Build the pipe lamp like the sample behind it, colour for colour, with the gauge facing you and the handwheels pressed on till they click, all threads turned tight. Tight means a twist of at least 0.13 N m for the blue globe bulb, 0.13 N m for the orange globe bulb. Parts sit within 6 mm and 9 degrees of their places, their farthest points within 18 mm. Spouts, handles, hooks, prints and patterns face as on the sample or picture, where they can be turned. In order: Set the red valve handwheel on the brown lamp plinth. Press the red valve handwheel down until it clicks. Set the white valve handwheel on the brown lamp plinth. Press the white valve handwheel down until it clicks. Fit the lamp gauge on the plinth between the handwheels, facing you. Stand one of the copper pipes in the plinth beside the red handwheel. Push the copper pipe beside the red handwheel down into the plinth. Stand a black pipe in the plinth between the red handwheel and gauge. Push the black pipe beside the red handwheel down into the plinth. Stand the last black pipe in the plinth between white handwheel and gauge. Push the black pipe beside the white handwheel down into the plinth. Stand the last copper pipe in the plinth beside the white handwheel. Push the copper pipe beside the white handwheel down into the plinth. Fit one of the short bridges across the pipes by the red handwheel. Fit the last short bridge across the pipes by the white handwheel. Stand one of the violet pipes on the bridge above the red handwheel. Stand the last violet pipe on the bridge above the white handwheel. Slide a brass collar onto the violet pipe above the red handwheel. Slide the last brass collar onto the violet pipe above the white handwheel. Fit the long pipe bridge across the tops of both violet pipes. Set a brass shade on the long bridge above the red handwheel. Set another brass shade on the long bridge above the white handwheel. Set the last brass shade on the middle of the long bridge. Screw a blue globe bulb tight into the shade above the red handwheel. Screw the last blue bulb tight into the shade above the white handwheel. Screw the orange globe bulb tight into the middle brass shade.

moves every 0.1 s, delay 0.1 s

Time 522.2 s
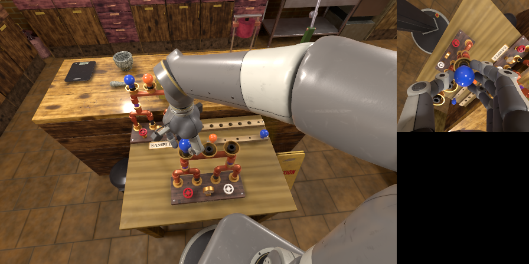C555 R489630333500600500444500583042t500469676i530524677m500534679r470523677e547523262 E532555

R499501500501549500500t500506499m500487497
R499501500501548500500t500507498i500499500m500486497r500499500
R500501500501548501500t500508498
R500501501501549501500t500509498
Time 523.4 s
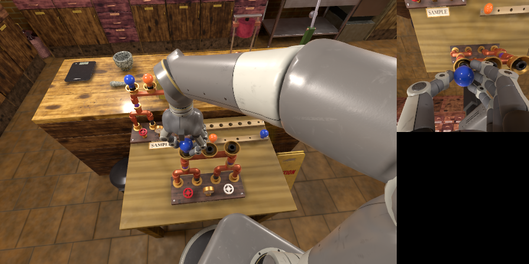C555 R488630333499600500599501490042t500469676i530524677m500534679r470523677e544522260 E532555

R501500500500548500500i500499500
R501500500500549500500
R501500500500547500500t500508498m500486497r500499500
R501500500500529499500t500509498
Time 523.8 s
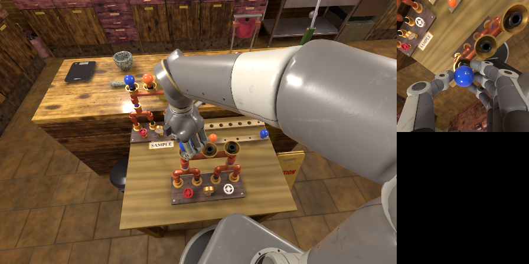C555 R489630333499600501558501419042t500469676i530524677m500534679r470524677e543522259 E532555

R501500500500510499500
Rt500508498m500488497
hold
Rt500506499m500491498
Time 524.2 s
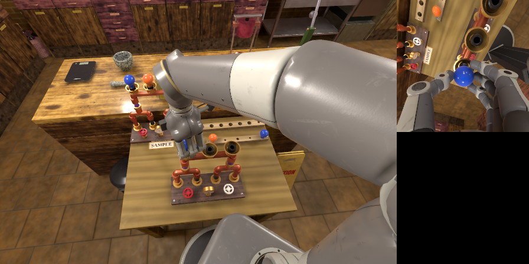C555 R489630333500600501543501410042t500469676i530523677m500534679r470523677e543522259 E532555

Rt500502499m500496499
R501501499t500499500i500501500m500501500r500501500
R501501498t500498500i500502500m500502500r500502500
R502501498499498500500t500497500i500504500m500503500r500504500
R501500499499481500500t500496500i500505500m500504500r500505500
R501500500500462500500t500492500i500511501m500505500r500512501
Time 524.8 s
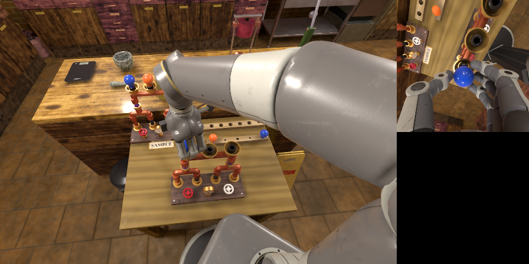C555 R489630333500600500548500412047t500466676i530526677m500537679r470525677e543522259 E532555

R500500500500453500500i500510501m500501499
R500500500500452500500t500497500m500499499r500508501
R500500501500452500500
R501500500500452500500i500502500r500502500
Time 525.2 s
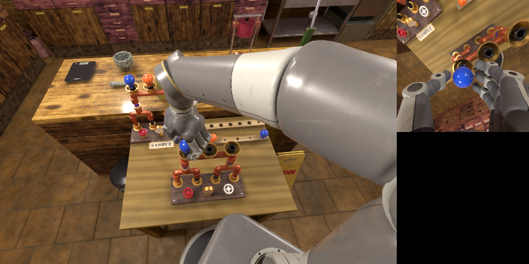C555 R489630333500600500590500456055t500460676i530536678m500539678r470535678e543522259 E532555

R501500500500452500500e504500503
R500500500500452500500
R500500501500452500500
R499499500500452500500
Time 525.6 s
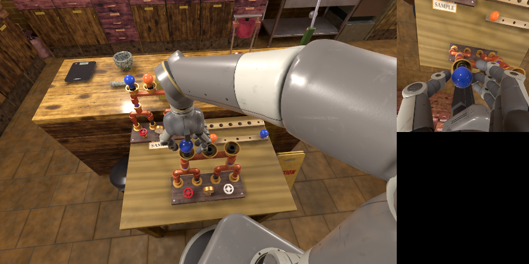C555 R489631333500600500592500538055t500460676i530537678m500538678r470537678e544522260 E532555

R500499500500452500500
R500500500500452500500
R500500500500452500500
R500500500500452500500
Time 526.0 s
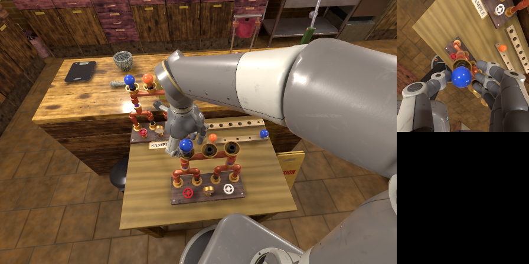C555 R489631333500600500541500591055t500460676i530537678m500538678r470537678e545522261 E532555

R500500500500452499500
R500500500500452499500
R500500500500452500500
R500500499500452500500e506502505
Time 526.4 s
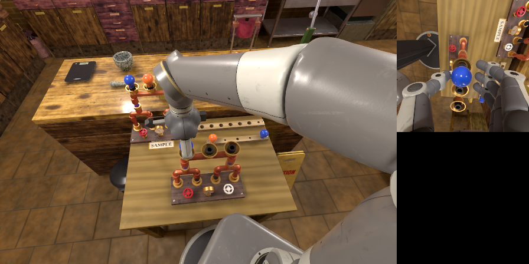C555 R489631333500600501477500597055t500460676i530537678m500538678r470537678e546523262 E532555

R500500499500452500500
R500500500499452500500
R500500500500451499500
R500500500500450500500
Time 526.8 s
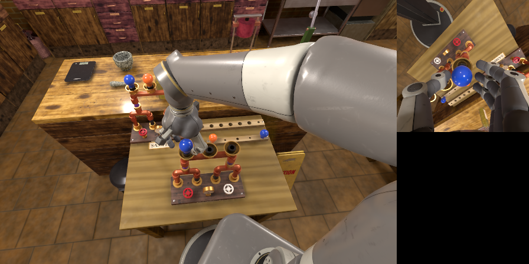C555 R489631333500600500412500547055t500460676i530537678m500538678r470537678e549523264 E532555

R500500499500450500500
R500500500500450500500
R500500500500450500500
R500500499500450500500e512503510
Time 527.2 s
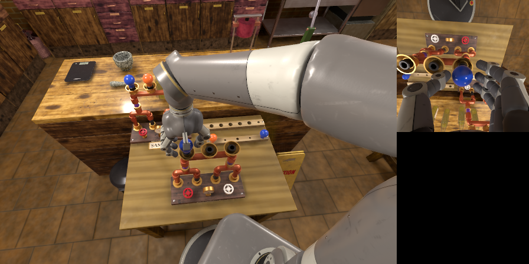C555 R489631333500600500402500481055t500460676i530537678m500538678r470537678e551524266 E532555

R501500499500449499500
R501500500500448499500
R501500500500447500500
R501500500500447500500
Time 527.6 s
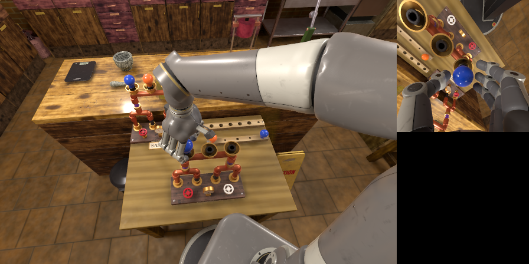C555 R489631333500600500445500416055t500460676i530538678m500538678r470537678e557526271 E532555

R501500500500447500500
R500500500500449500500
R500500500500466499500
R500500499500488499500
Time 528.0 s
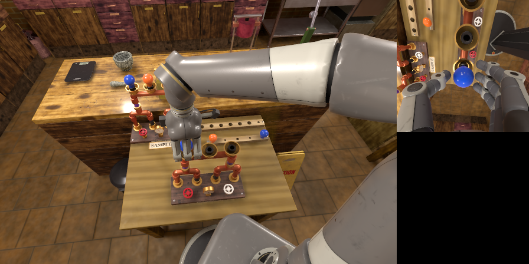C555 R489631333500600500523501403055t500460676i530538678m500538678r470537678e566530278 E532555

R499499499500498500500
hold
Rt500503500i500498500m500497500r500498500
Rt500510500i500490500m500489500r500495500
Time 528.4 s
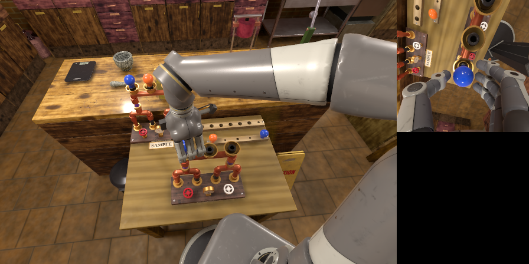C555 R489630333500600501535501406055t500460676i530538678m500538678r470537678e567531280 E532555

R500500498t500505500i500495500m500494500
R500500498t500505500i500495500m500499500r500495500
R499500499t500500499i500496500r500495500
R499500501r500495500
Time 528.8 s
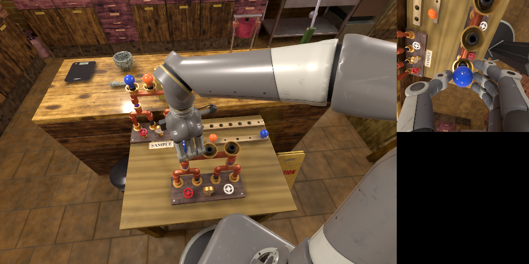C555 R489630332500600501534501406045t500465676i530531678m500534679r470532678e567530280 E532555

R499500502499502500500t500509498i500497499m500493499r500497499
R500500501499520500500t500521494i500492497m500487497r500492497
R500500500500542500500t500530489i500487496m500482495r500488496
R501500499501553500500m500480495r500489497
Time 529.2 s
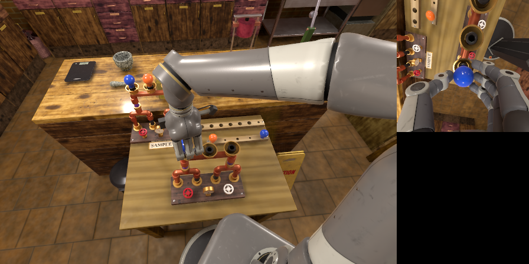C555 R489631332500600499522499402042t500469675i530526677m500534679r470527677e565530279 E532555

R501499499501555500500t500524491i500492498m500474493r500492498
R501499500500555500500t500519493m500477495r500498500
R500499500500554500500t500516495i500496499m500480496r500501501
R500499499500552500500t500513497i500499500m500482497r500504502
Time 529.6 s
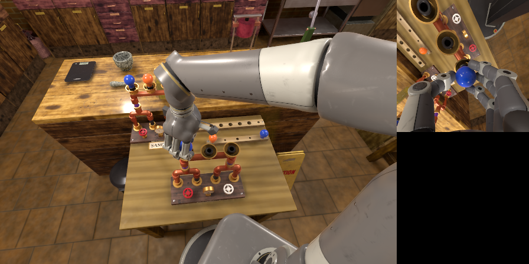C555 R489631332500600499434500425041t500473674i530520675m500537679r470518674e555525269 E532555

R500500499501551500500t500511497i500500501m500483497r500505502
R500500499501551500500t500509498i500502501m500485498
R500500499500550500500t500506498i500503501m500487498r500504501
R499500499500550500500t500504499i500504501m500489498r500504501
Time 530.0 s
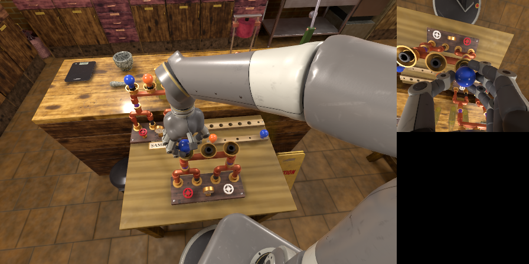C555 R489631332499600500401499486041t500472675i530520676m500537679r470522676e550523264 E532555

R499500499500549499500t500503499i500504501r500504501
R500500499500549499500m500489498
R500500500500549500500t500506498i500501500m500487497r500501500
R500500500500548501500t500509497i500498499m500486497r500498499
